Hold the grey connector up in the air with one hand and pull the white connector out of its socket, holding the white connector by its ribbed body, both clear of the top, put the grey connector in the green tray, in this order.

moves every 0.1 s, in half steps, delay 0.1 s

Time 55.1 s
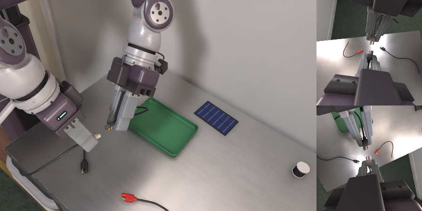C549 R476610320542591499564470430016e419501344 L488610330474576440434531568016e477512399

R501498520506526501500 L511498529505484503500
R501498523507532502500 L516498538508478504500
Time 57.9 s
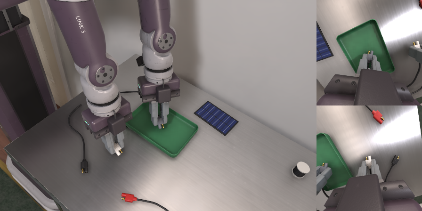C549 R485642336510599487423499436016e455519351 L512641357509596473405500469016e488521393

R500508497
L497500500
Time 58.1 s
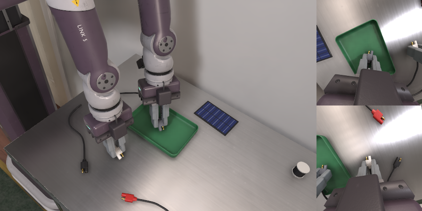C549 R485644335510599487423500437016e456521350 L512642356508596474405500469016e488522392

hold
hold
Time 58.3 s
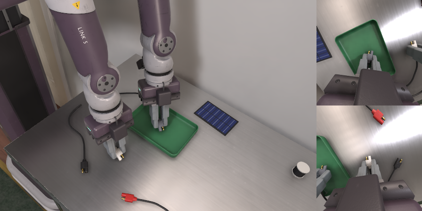C549 R485644335510599487423500437016e456522350 L512642356509596473405500469016e488523392

L498498501
R497498503500500500526 L498498501500500500526
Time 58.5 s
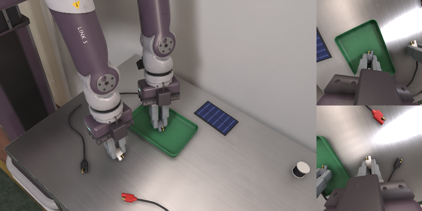C549 R485644335511599487423500437016e456522350 L512642356509596473405500469016e488523392

hold
hold
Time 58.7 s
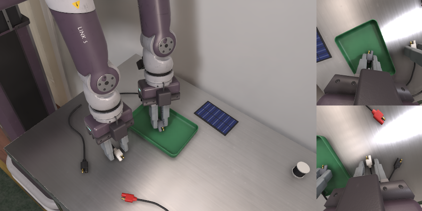C549 R485644335511599487423500437042e456522350 L512642356508596473405500469034e488523392

hold
R497496500 L498496501
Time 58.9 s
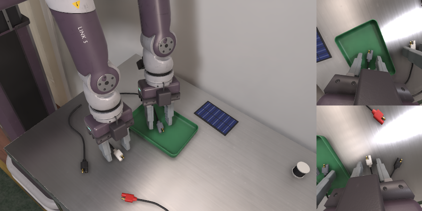C549 R485644335510599487423500437042e456522350 L512642356508596473405500469042e489523392

R497488500 L498486501
R497474503 L497474503
